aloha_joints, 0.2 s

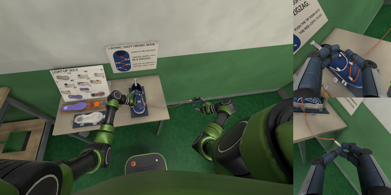R joints 51 10 73 38 -107 -42, 492 -434 174, 80 41 -44, 60 -55 58, 0, tips 0 -6 144, 12 6 146, -12 0 144. L joints -11 9 77 50 -80 8, 597 -24 188, 63 -57 -53, -77 -52 -36, 13, tips 0 16 146, 12 -15 146, -12 -14 146. Torso joints 834. Base. Head -8 60. Camera 100 -11 1003, 49 -7 -87, -14 -99 0
[-0.187, 0.158, 1.350, 0.877, -1.397, 0.140, 0.11, 0.000, 0.016, 0.146, 0.012, -0.015, 0.146, -0.012, -0.014, 0.146, 0.896, 0.174, 1.277, 0.668, -1.861, -0.741, 0.00, 0.000, -0.006, 0.144, 0.012, 0.006, 0.146, -0.012, 0.000, 0.144, 0.834, 0.000, 0.000, 0.000, -0.137, 1.047]

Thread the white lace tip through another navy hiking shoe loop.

[-0.194, 0.161, 1.335, 0.878, -1.384, 0.136, 0.11, 0.000, 0.016, 0.145, 0.012, -0.015, 0.147, -0.012, -0.015, 0.146, 0.766, 0.106, 1.353, 0.725, -1.814, -0.590, 0.00, 0.000, 0.008, 0.137, 0.012, -0.012, 0.136, -0.012, -0.008, 0.140, 0.834, 0.000, 0.000, 0.000, -0.137, 1.047]
